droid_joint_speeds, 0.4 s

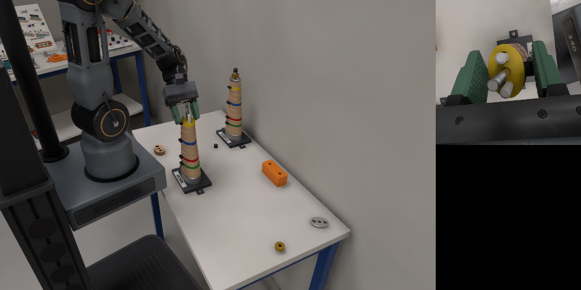R joints -14 -3 142 -39 67 -40, 296 -54 250, -14 -63 -77, -98 22 0, 49. Torso joints 476. Base. Camera -155 -781 723, 51 65 -56, 79 -62 0

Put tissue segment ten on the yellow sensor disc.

[-0.01, -0.01, 0.00, 0.01, 0.01, -0.01, 0.34, 0.000, 0.000, 0.000, 0.000]
